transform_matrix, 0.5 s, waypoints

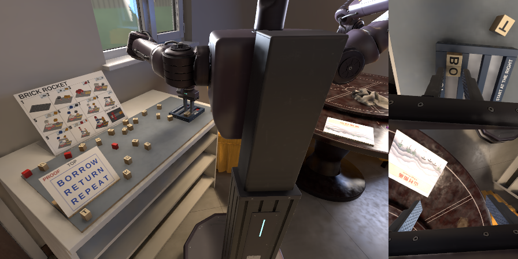R 399 -467 279, 0 0 -100, 0 100 0, 110. L 526 210 63, 0 1 -100, 59 81 1, 31. Base. Camera -506 201 582, 84 -2 -53, -3 -100 -1
right matrix: -1.000 0.000 -0.002 0.399 0.000 1.000 0.002 -0.467 0.002 0.002 -1.000 0.279; gripper: 0.110
left matrix: -0.808 0.589 -0.001 0.526 0.589 0.808 0.007 0.210 0.005 0.005 -1.000 0.063; gripper: 0.031
base: 0.000 0.000 0.000

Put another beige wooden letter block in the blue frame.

right matrix: -1.000 0.000 -0.001 0.399 0.000 1.000 0.001 -0.466 0.001 0.001 -1.000 0.279
left matrix: -0.416 0.909 0.000 0.548 0.909 0.416 0.008 0.165 0.007 0.003 -1.000 0.070; gripper: 0.038
base: 0.000 0.000 -0.001
